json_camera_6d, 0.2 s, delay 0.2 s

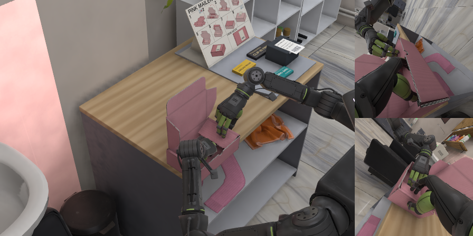R 179 47 1626, -22 82 52, -63 29 -72, 31, tips 15 26 124, 24 74 127, 6 71 126, -10 40 66, -21 39 60. L 82 151 1584, -23 48 85, -72 50 -48, 79, tips 7 -2 124, 20 -97 125, 6 -96 125, -9 -41 65, -21 -39 59. Base. Camera 1175, -1 -75 -66
{"right": {"position": [0.179, 0.047, 1.626], "rotation": [0.748, 0.488, -0.451, -0.626, 0.289, -0.725], "gripper": 0.031, "thumb": [0.015, 0.026, 0.124], "index": [0.024, 0.074, 0.127], "middle": [0.006, 0.071, 0.126], "ring": [-0.010, 0.040, 0.066], "little": [-0.021, 0.039, 0.060]}, "left": {"position": [0.082, 0.151, 1.584], "rotation": [0.649, 0.724, -0.231, -0.725, 0.498, -0.476], "gripper": 0.079, "thumb": [0.007, -0.002, 0.124], "index": [0.020, -0.097, 0.125], "middle": [0.006, -0.096, 0.125], "ring": [-0.009, -0.041, 0.065], "little": [-0.021, -0.039, 0.059]}, "base": [0.000, 0.000, 0.000]}

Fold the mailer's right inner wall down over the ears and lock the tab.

{"right": {"position": [0.175, 0.059, 1.641], "rotation": [0.713, 0.645, -0.277, -0.606, 0.368, -0.705], "gripper": 0.009, "thumb": [0.015, 0.032, 0.123], "index": [0.023, 0.066, 0.125], "middle": [0.006, 0.066, 0.125], "ring": [-0.010, 0.040, 0.064], "little": [-0.021, 0.039, 0.058]}, "left": {"position": [0.082, 0.164, 1.592], "rotation": [0.651, 0.716, -0.254, -0.728, 0.492, -0.478], "gripper": 0.081, "thumb": [0.015, 0.001, 0.124], "index": [0.024, -0.096, 0.125], "middle": [0.006, -0.096, 0.125], "ring": [-0.009, -0.041, 0.065], "little": [-0.021, -0.039, 0.059]}, "base": [0.000, 0.000, -0.001]}
